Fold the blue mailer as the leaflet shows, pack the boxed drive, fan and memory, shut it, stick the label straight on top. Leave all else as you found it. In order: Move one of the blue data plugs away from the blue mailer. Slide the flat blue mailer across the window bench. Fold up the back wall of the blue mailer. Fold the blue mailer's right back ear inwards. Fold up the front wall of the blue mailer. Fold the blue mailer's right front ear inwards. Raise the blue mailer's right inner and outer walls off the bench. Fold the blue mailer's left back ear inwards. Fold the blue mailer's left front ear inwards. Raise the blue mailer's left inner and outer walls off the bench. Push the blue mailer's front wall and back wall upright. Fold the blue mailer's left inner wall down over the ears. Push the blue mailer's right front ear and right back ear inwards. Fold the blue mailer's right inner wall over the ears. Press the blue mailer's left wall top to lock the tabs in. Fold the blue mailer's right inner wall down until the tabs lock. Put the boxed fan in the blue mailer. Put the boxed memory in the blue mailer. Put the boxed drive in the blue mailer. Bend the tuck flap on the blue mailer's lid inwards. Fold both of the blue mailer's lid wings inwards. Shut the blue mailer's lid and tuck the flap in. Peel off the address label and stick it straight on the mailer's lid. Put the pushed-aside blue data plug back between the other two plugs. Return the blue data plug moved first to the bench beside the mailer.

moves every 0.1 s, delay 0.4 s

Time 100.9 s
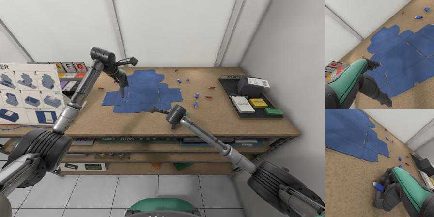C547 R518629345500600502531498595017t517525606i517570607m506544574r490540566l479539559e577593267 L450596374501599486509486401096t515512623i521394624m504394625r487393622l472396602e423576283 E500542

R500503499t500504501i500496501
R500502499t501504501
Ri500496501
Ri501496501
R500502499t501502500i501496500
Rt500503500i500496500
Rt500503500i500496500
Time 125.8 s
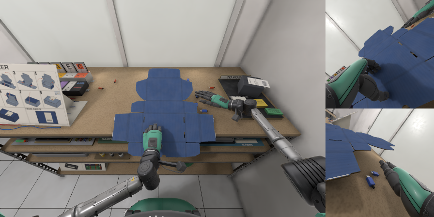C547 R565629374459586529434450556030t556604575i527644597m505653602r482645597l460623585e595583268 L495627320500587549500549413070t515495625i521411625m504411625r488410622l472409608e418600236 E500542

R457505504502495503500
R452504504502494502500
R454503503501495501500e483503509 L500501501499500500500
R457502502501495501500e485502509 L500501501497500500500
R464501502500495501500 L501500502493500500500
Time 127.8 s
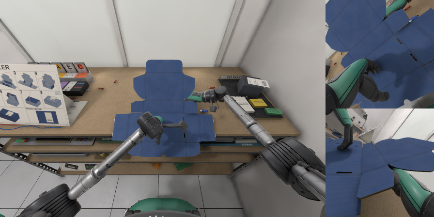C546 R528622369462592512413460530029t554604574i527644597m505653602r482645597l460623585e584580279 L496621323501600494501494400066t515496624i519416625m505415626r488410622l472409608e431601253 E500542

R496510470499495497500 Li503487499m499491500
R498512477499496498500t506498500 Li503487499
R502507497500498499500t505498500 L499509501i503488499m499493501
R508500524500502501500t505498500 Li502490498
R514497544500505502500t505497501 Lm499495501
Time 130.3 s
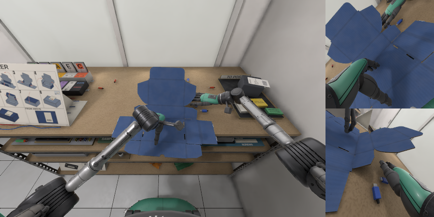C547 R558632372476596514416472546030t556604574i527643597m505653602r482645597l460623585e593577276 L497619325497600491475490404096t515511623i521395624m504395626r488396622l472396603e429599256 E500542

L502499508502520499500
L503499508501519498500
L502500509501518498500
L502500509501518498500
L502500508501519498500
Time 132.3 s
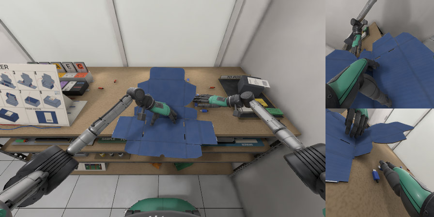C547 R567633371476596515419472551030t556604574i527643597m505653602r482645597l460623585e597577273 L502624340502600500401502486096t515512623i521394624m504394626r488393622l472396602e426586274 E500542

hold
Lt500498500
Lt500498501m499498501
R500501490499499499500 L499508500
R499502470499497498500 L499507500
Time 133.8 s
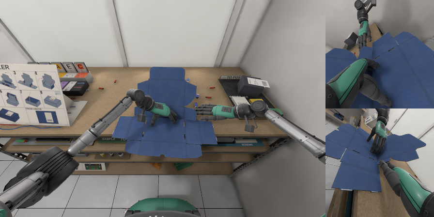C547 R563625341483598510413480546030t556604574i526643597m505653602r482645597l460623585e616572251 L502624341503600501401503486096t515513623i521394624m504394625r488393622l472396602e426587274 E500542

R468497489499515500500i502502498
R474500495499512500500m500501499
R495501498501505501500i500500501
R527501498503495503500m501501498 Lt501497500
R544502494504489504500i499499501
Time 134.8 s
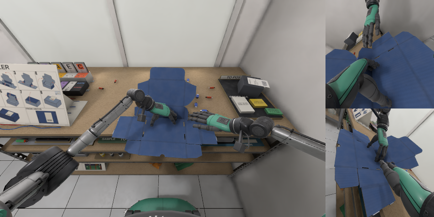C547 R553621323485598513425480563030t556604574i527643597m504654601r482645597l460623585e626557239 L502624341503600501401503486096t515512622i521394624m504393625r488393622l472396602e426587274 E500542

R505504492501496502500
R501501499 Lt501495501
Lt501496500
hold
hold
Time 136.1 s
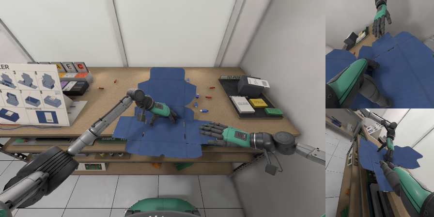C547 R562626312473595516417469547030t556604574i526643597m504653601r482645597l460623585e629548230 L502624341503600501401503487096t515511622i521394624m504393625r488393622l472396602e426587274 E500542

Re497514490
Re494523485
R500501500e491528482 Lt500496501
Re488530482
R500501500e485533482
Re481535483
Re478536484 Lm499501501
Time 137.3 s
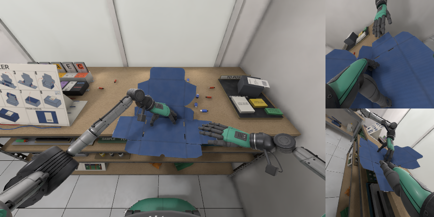C547 R562626312473595516417469546030t556604574i526643597m504653601r482645597l460623585e619571217 L502624341503600501401503486096t515512622i521394624m504393625r488393622l472396602e426587274 E500542

R498501500500499501500 Lm499502500
R487504491501497503500
R475508480502494505500
R465510472503491506500
R460511469504489507500 Lm499502501
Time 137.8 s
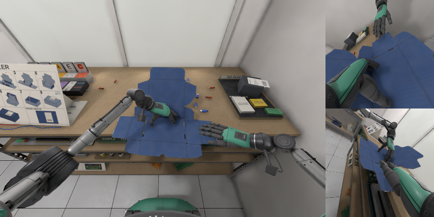C547 R562626311473595516417469547030t556604574i526643597m504653601r482645597l460623585e614577215 L502624341503600501401503486096t515512622i521394624m504393625r488393622l472396602e426587274 E500542

R457512468504489508500
R456513468503490509500 Lm499502502
R455513470502491509500
R455514471502491509500
R454515473502492508500
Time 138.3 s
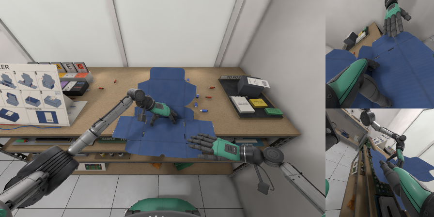C547 R546631298461591516415458532030t556604574i526643597m504653601r482645597l460623585e609581209 L502624341502600501401502486096t515512622i521394624m504393625r488393622l472396602e426587275 E500542

R454516475501493508500
R455520480501495507500 Lm499502501
R459525486501497506500
R469533494500499505500
R479536502500502505500
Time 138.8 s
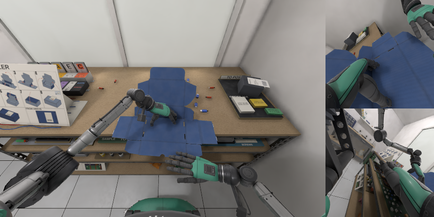C547 R521638282446583512419444517030t556604574i526643597m504653601r482645597l460623585e599587202 L502624341503600501401503486096t515512622i521394624m504393625r488393622l472396602e426587274 E500542

R486521516500507503500 Lm499503501
R490502526500512501500
R494489522500512499500
R496482513499510497500
R499472507498506495500
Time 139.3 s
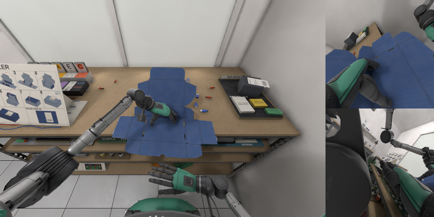C547 R504653278437577513425436515030t556604574i526643597m504653601r482645597l460623585e585596203 L502624341503600501401503486096t515512622i521394624m504393625r488393622l472396602e426587274 E500542

R502464505498504493500
R505462511496502490500r499500501 Lm499503500
R507465518495500487500r499500500
R508472526495500486500 Lm500502500
R507480531494500486500
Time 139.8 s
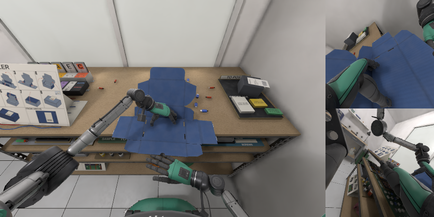C547 R501644287444580521425440528030t556604574i526643597m504653601r483645597l460622586e582596202 L502624341503600501401503486096t515512622i521394624m504394626r488393622l472396602e426587275 E500542

R506489532494502487500r500501500
R504497529495503489500l496503496e487512528 Lt504496501
R503506524497503494500 Lt505497501
R503511515498502497500r501500500l495503496 Lt506497501m501503502
R507501490499501499500r500501499l494502497
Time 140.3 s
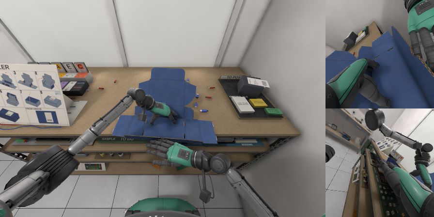C547 R506630296465593514414462534030t556604574i526643597m504653601r482645597l464621588e589597212 L502624341502600501401502486096t512512622i521394624m503393625r488393622l472396602e426586275 E500542

R514489467 Lt506497501
R530491463l494500499 Lt506497501m501503501
R544501470499499499500r500499501l496500500e534470467 Lm501503501
R553508478498498499500e534466473
R552510484498497499500l500498502e529467480 Lt506497501
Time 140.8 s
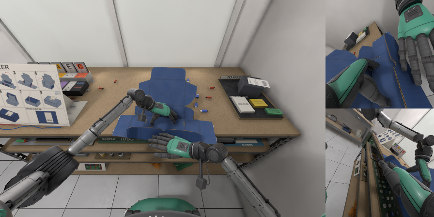C547 R508630299473595513412470537030t556604574i526643597m504653601r482646597l461625583e587600218 L502624341503600501401503486096t514511622i521394624m504393625r488393622l472396602e426587274 E500542

R535507491499498499500l503498503e518478489
R515504497
R504502499l503500501 Lt506497501m501503501
hold
hold
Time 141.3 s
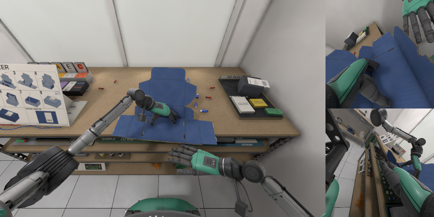C547 R531631286474596511411471535030t556604574i526643597m504653601r482645597l457623584e603584202 L502624341503600502401503486096t515511622i521394624m504394625r488393622l472396602e426587274 E500542

Rl500501499
hold
hold
hold
hold
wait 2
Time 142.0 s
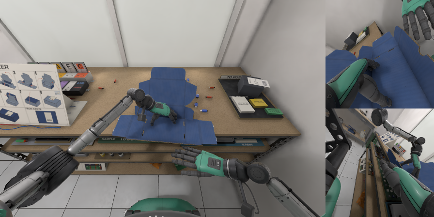C547 R533631286474596511411472535030t556604574i526643597m504653601r482645597l460624584e605582201 L502624341503600502401503486096t516511623i521394624m504394625r488393622l472396602e426587274 E500542

Lt505497501m501502501
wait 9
Lt504498500
hold
hold
Lt505497501
Lt504497501
hold
Lm502502500
R502501500500502500500
R507505497501508502500
R512509493502514504500
R515511491503517505500 Lm501502501
R516512492503518505500
R516513494504519505500
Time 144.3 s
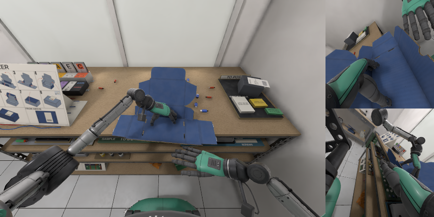C547 R533631286474596511411472536030t556604574i526643597m504653601r482645597l460624584e605581200 L502624341502600501401502486096t516511622i521394624m504394625r488393622l472396602e426587274 E500542

R515512497504519504500 Lm501503502
R513510502504517503500 Lt503497501
R512507509503512502500
R512497521501503500500
R514486531498493499500
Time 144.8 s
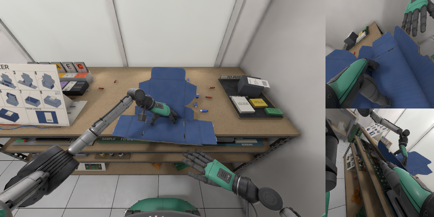C547 R540637283470592524429462559030t556604574i526643597m504653601r482645597l460624584e596575183 L502624341502600501401502486096t515511622i521394624m504393625r488393622l472396602e426587275 E500542

R518483535497486497500
R520484534496483496500r500501499 Lt504497500
R514485532496482496500m500499502
R506485529497482496500r500499500 Lt504498500m501502500
R500486526497482496500m498501500r500499501
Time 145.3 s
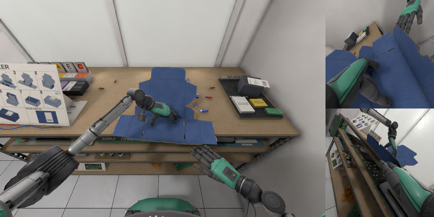C547 R547637291471591531438458566030t556604574i526643597m504653601r482645598l460624584e595578184 L502624341503600502401503486096t515511623i521394624m504394626r488393622l472396602e426587275 E500542

R497488524497482496500m498503497
R495489522498482495500 Lm500502501
R493490519498482495500
R491491516499484495500m500502497
R491493513499486496500m500503497
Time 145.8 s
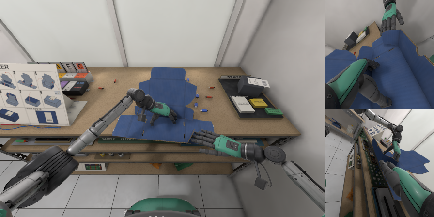C547 R553629305472595515416468544028t556604574i526643597m505651605r482645598l460624584e611580211 L502624341502600501401503486096t516511622i521394624m504394625r488393622l472396602e426587274 E500542

R492495510499489497500
R497498505
R512501495501505501500m501502497
R525504484501514503500
R524506478501518504500
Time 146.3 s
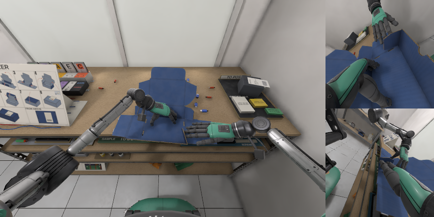C547 R550625314478597504404477517030t556604574i526643597m504654602r482645598l460624584e613581233 L502624341502600501401503486096t516511622i521394624m504394625r488393622l472396602e426587274 E500542

R517508475501519504500m501498502
R510511471501519503500m500497503
R506513470501518503500m500498503
R504510477501514502500
R503506485501508501500
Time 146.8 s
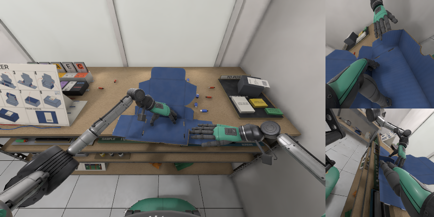C547 R556626310476597508407475527031t556604574i526643597m504656598r482645598l460624584e615578224 L502624341502600501401503486096t516511622i521394624m504394625r488393622l472396602e426587274 E500542

R501503494500503500500 Lm501503501
R500502499500501500500
hold
hold
hold
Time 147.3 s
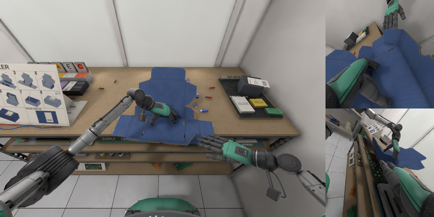C547 R559630298474595517420469551030t556604574i526643597m504654602r482645598l460624584e610575200 L502624341502600501401503486096t516510622i521394624m504393625r488393622l472396602e426587275 E500542

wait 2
R504503491500507501500
R508506482500515501500
R508509477501519501500
R507510478501519501500
R504514482501518501500
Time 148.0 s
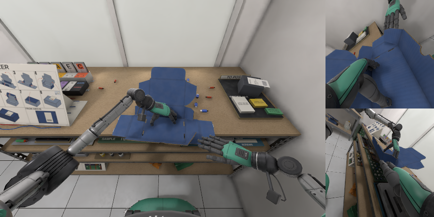C547 R559631297474595517420469552030t556604574i526643597m504654602r482645598l460624584e610575199 L502624341502600501401503486096t516511622i521394624m504394625r488393622l472396602e426587274 E500542

R500519487501516500500
R497523492501512500500
R497523497501508501500
R498515506501504501500
R498505514
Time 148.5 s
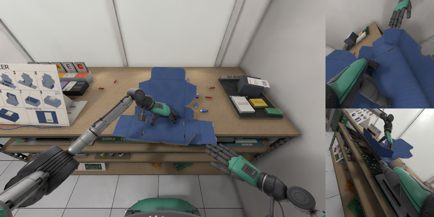C547 R563635288478594527441466573030t556604574i526643597m504654602r482645598l460624584e597571180 L502624341502600501401503486096t516511622i521394624m504394625r488393622l472396602e426587275 E500542

R498500524e502517515
R498500529
R498500526
R498498518r500501499
R500492502500499500500
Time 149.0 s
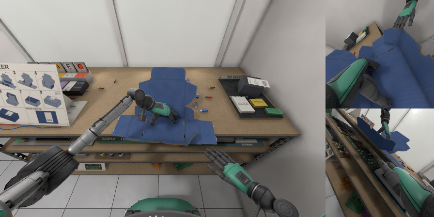C547 R562644289481593531452464580030t556604574i526643597m504654602r482645598l460624584e590576179 L502624341502600501401503486096t516511622i521394624m504394625r488393622l472396602e426587275 E500542

R503484489500498500500r500500499
R507478490500495500500
R509473500500491499500m500499500r500499500 Lm500503501
R512470511499486499500
R514468519498482499500m499502497
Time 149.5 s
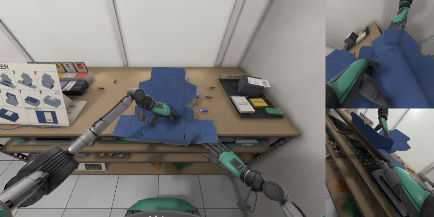C547 R561642298481593531451464579030t556604574i526643597m504654602r482646597l460624584e591582186 L502624341502600501401503486096t516511622i521394624m504394625r488393622l472396602e426587274 E500542

R512467523498481499500m499502497
R507466524498481498500
R500467526498481498500
R492469527498481498500
R484472531498481498500i497501499
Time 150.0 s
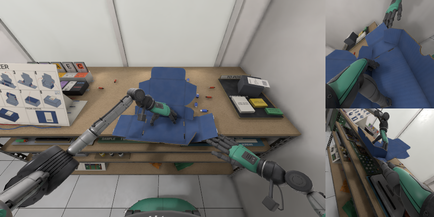C547 R566628299477594525435466568028t556604574i527643597m504651604r482644597l460624584e603576191 L502624341502600501401503486096t516511622i521394624m504393625r488393622l472396602e426587275 E500542

R478476534499482498500i496502499m501504497e521484566 Lt502499500
R474482535499485498500i495501499m502505496e506496562 Lm502503502
R469487532499488499500i494501499m502505495e490513554
R464494523500492500500m502506494 Lm503503501
R464500512500495500500i501500500 Lm503503501
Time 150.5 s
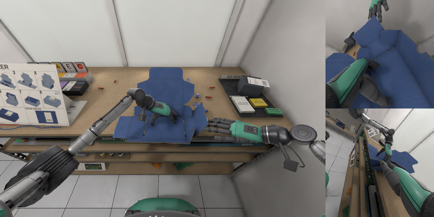C547 R564613311476596512413473541027t556604574i530643597m503649605r482644597l460624584e619571218 L502624341502600501401502486096t517509622i521394624m503393625r488393622l472396602e426587275 E500542

R466505506i502499501
R468507505501499500500
R474507504501499500500
R483505502
R506499498498502499500m500499500 Lm501503500
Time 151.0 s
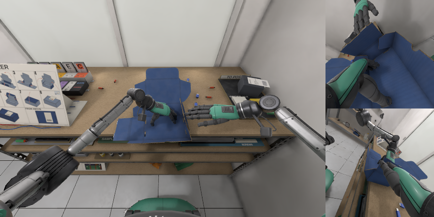C547 R548608323477597505406476523031t556604574i525644596m505656600r482644597l460624584e616575243 L502624341502600501401503486096t517509622i521394624m504394626r488393622l472396602e426587274 E500542

R530492492496506498500m500499501
R546487489496508497500 Lt501500500
R549483488496509496500m500499501
R533468495495508494500m500498503
R513454503495507492500m500498503
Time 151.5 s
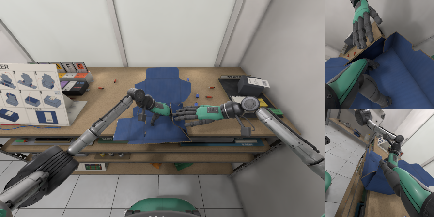C547 R539610324477597505406476523031t556604574i526643597m505657598r482644597l460624584e612579246 L502624341503600501401503486096t517509622i521394624m505394626r488393622l472396602e426587274 E500542

R496452510496505492500
R486462511497503494500
R488478508499502497500 Lm500502501
R495492504
R500499501500500500500
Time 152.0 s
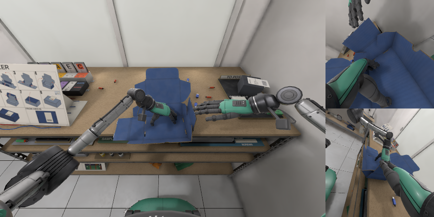C547 R557596321486599501409487539030t556604574i526643597m504655601r482644597l460624584e623565240 L502624341502600501401502486096t516509622i521394624m504394625r488393622l472396602e426587275 E500542

hold
R500500501
Rt509495501i500499501m500499500
Rt528470514i498495505m500498501r501499502
Rt526437530i496491507m500488505r502495504l503500500
